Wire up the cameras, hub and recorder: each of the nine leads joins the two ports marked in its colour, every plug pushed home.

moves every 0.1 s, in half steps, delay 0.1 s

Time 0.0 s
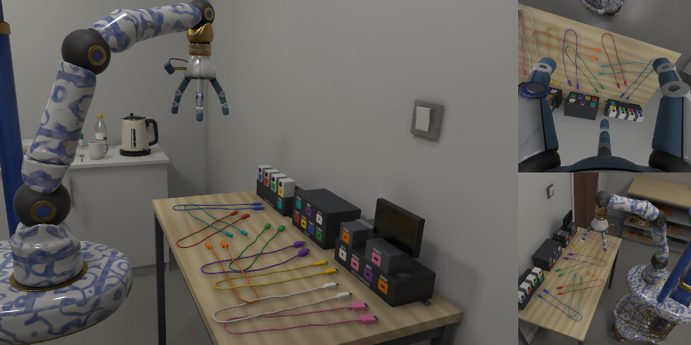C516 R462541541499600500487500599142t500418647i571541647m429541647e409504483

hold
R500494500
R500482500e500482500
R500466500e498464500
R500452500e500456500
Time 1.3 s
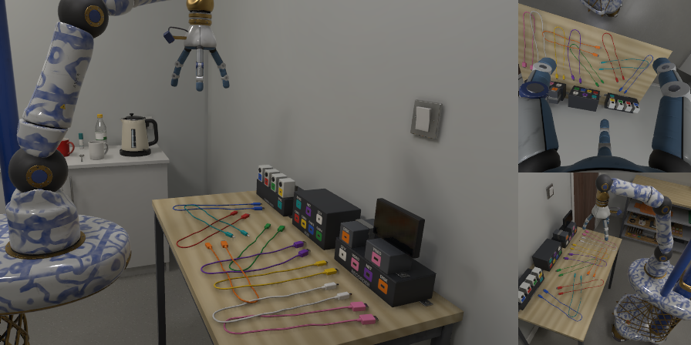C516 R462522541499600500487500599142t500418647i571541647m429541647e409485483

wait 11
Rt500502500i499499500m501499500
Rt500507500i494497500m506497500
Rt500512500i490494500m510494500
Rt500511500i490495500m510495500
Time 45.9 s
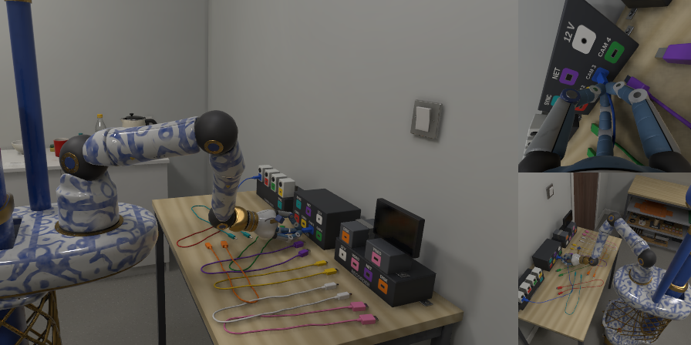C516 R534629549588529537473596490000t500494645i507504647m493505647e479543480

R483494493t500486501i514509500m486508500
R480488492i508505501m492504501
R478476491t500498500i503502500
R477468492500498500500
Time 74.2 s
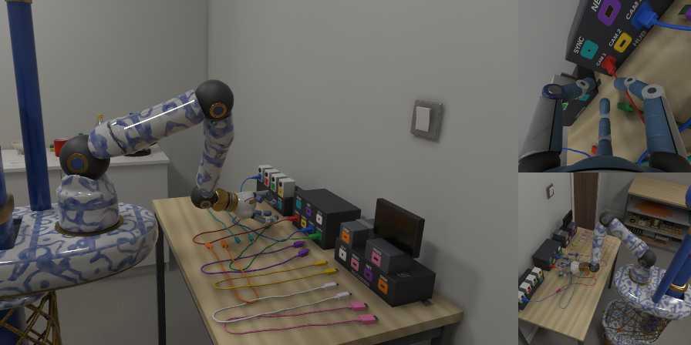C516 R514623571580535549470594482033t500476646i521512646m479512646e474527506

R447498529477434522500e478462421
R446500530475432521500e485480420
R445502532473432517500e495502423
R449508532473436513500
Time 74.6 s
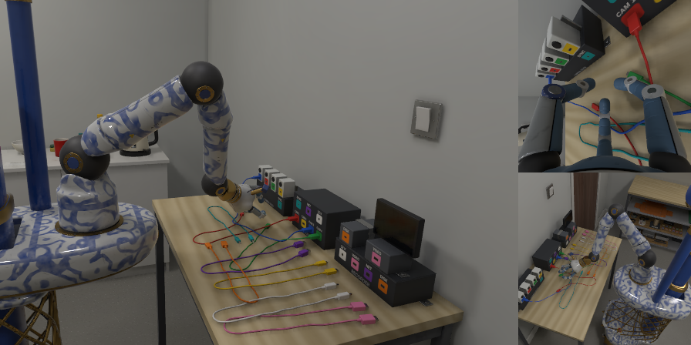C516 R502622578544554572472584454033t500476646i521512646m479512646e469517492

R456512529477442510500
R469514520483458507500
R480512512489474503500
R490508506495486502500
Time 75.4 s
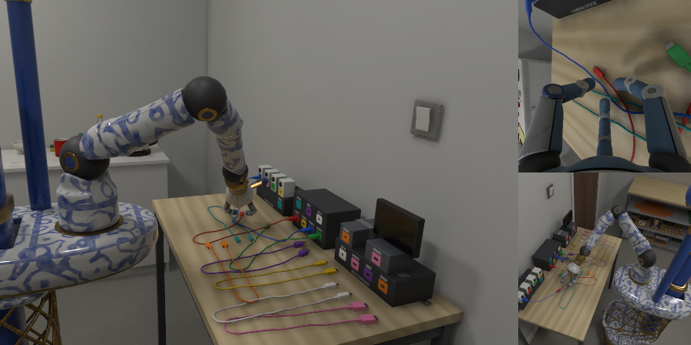C516 R490626584506571570494571430033t500476646i521512646m479512646e472525482

R499500511t500502499i497498499m503498499
R499500515t500501500i499499500m501499500
R497502519t500506500i495497500m505497500
R499502520t500508501i494497501m506496501
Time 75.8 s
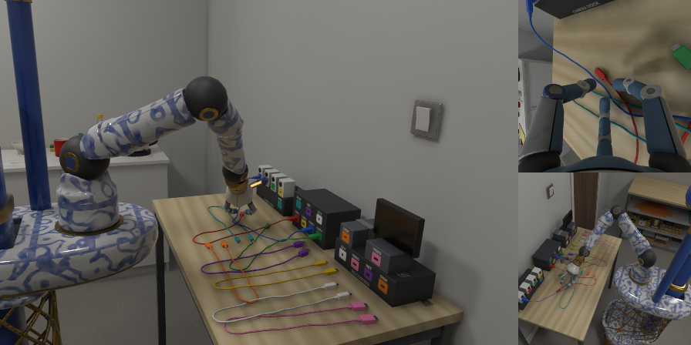C516 R490626587506571571494571430029t500477646i519511646m481511646e473525485

R499502520t500502499i496498498m504498498
R499504520t500501500i499500500m501499500
R498506517t500504500i496498500m504498500
R499518511t500503501i498499501m502499501
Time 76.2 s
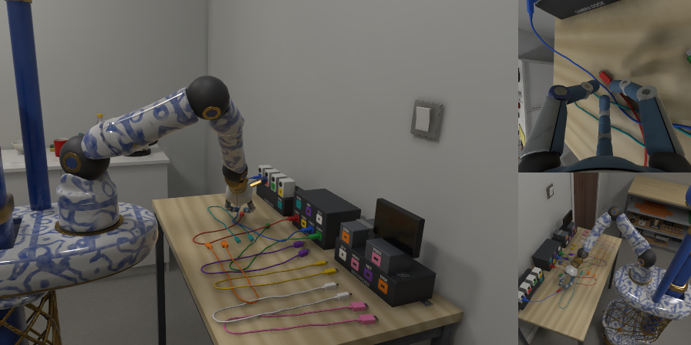C516 R490627591506571571494571430019t500482646i515509645m485508645e473525489

R500528504t500504500i497498500m504498500
R501530503t500505500i496497500m504497500
R500526500m504498500
R498520499t500505500i496498500m504498500
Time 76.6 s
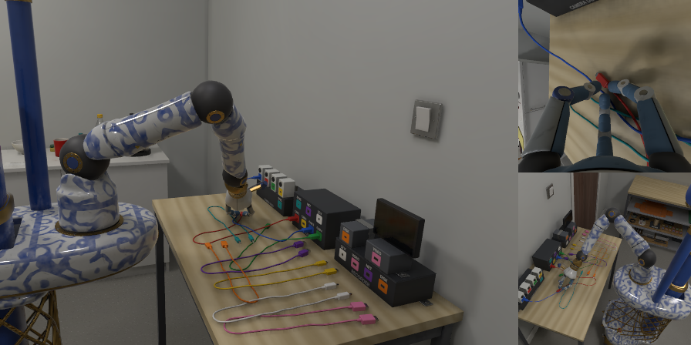C516 R490632592506571571494571430011t500487646i512507646m488507646e475529492

R501512498t500505500i496498500m505498500
R512506495t500505500i496498500m504499500
R525504491t500505500i496499500m505500500
R537504485t500506499i495499500m506500500
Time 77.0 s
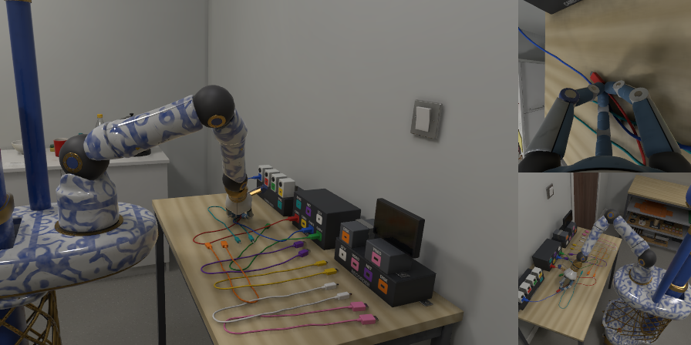C516 R490634592506571571494571430001t500492647i508503646m491502647e476531492

R541502481t500502499i495499500m507500500
R533498484m508499499
R518490491t500500498i500502499m502503498
R507474495t500497498i503505498m498506497
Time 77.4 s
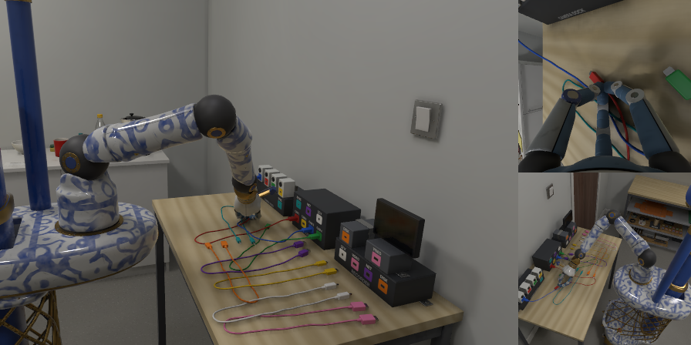C516 R498634589506571571494571430000t500491648i507502648m493501649e477536485

R501458494t500502499i499502498m501504497
R499446488t500496499i504504498m497506497
R498438486t500497500m497504499e478468468
R498446486t500491500i509506499m491506499e481476467
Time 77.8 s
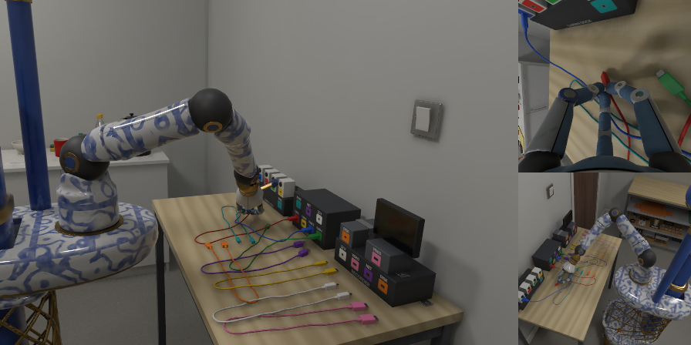C516 R499626587506571571494571430004t500491647i509506646m492506646e475530482

R499462488t500487500i511506501m488505501
R498482495
Ri506502501m494502502
hold
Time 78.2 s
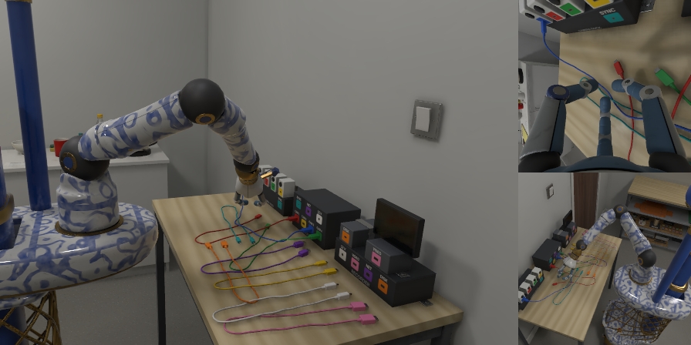C516 R498617585506571570494571430028t500478646i519512646m481511645e472526477

hold
R501506498500510500500
R502516496500524500500
R501526494500540500500
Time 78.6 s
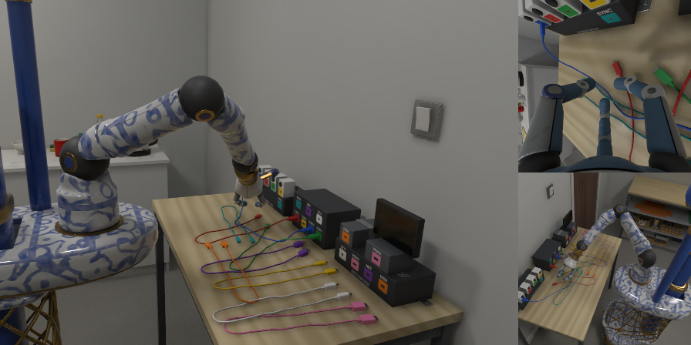C516 R499618584510571570490571430032t500476646i521512646m479512647e471525479

R503530490501550498500e470436604
R506524489499544497500
R506518489499532497500
R503510495498518499500
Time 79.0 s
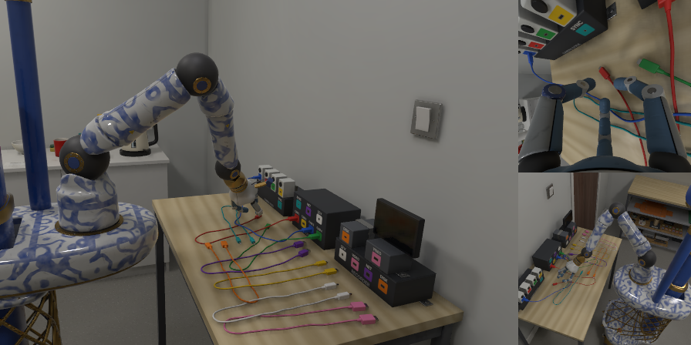C516 R499625583530570564469571437032t500476646i521512646m479512647e466513496

R501504498498506499500
hold
hold
R506504514
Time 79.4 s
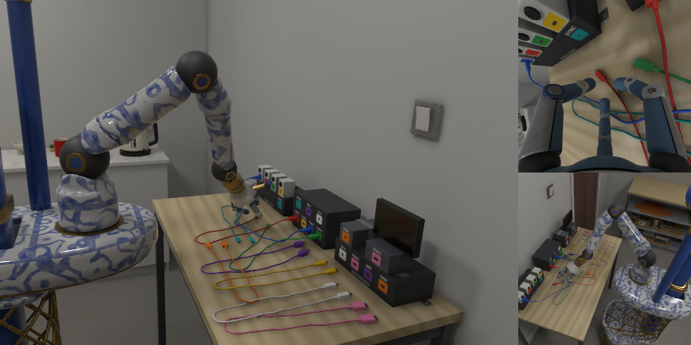C516 R500626582534571562466571438032t500476646i521512646m479512647e465512501

R513512532500502500500
R520520544500504500500
R521526547500504500500
R516528533
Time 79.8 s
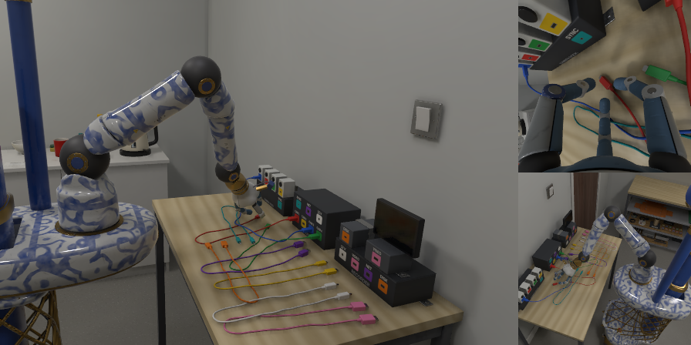C516 R503629589535571562465571438032t500476646i521512646m479512647e467515506

R508526515
R503518504
R500510500
R500506500
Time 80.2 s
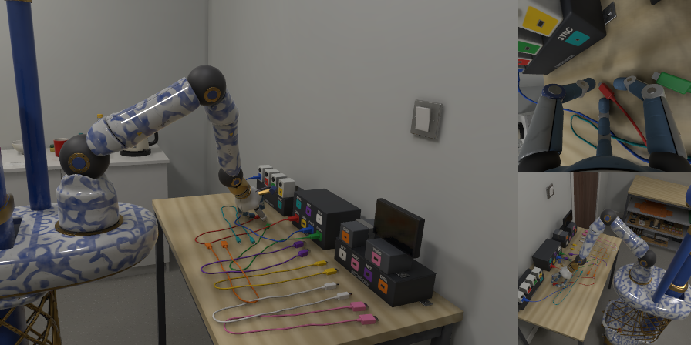C516 R504634593535571561465571439031t500476646i521511646m480510646e469520511

Ri500502501
Rm499504501
Ri500503501
R499504502m498505501
R497506505500496500500i501504501
R495508506500492500500m498506501
R495508504i501505502
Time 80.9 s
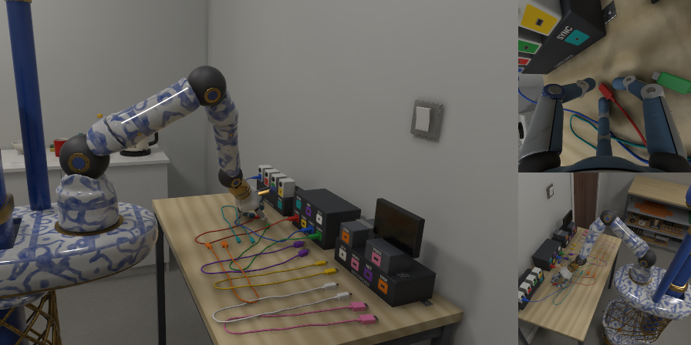C516 R504634593534571562466571438029t500476646i521510646m481510645e470521511

R495508504t500502500i498503501m499503502
R496508503t500508500i493499501m504499502
R498510504t500511500i490497501m507497502
R499510502t500511501i490497501m507497502
